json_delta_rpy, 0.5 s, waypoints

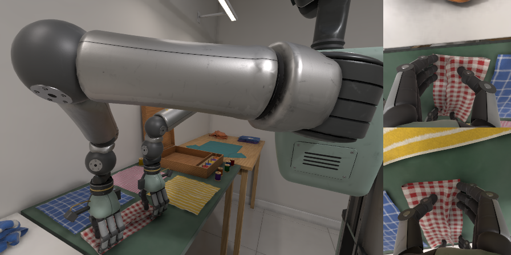R 520 57 19, -1 0 -100, -99 15 1, 38, tips 0 -29 145, 23 27 146, 0 27 146, -23 27 147. L 544 241 19, -2 0 -100, 99 -14 -2, 39, tips 0 30 145, 23 -26 147, 0 -27 147, -23 -27 146. Base. Camera 114 557 437, 45 -88 -16, -88 -47 5

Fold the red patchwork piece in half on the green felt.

{"right": {"position": {"x": -4.6, "y": 0.8, "z": 0.0}, "grip": 0.31, "thumb": {"thumb_x": 0.0, "thumb_y": -0.9, "thumb_z": 0.6}, "index": {"index_x": 0.0, "index_y": 0.6, "index_z": -0.4}, "middle": {"middle_x": 0.0, "middle_y": 0.4, "middle_z": 0.0}, "ring": {"ring_x": 0.0, "ring_y": 0.1, "ring_z": 0.0}}, "left": {"position": {"x": -4.1, "y": 0.0, "z": -0.2}, "rotation": {"roll": 0.0, "pitch": 0.1, "yaw": 0.0}, "grip": 0.30, "thumb": {"thumb_x": 0.0, "thumb_y": -2.4, "thumb_z": -1.0}, "index": {"index_x": 0.0, "index_y": -0.4, "index_z": 0.1}, "middle": {"middle_x": 0.0, "middle_y": -1.1, "middle_z": -0.6}, "ring": {"ring_x": 0.0, "ring_y": -0.8, "ring_z": 0.5}}, "base": {"forward": 0.0, "left": 0.1, "turn_left": 0.0}}
